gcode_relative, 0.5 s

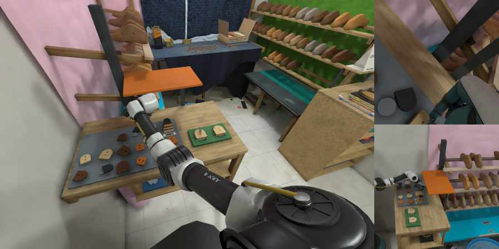R 697 -160 60, 0 1 -100, 100 3 0, 0, tips 15 36 124, 16 54 126, 6 44 72, -9 41 64, -21 39 58. Base. Head -31 44. Camera 64 -46 624, 62 -38 -69, -52 -85 0

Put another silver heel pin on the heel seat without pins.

G91 G1 X-11.2 Y2.3 Z28.1
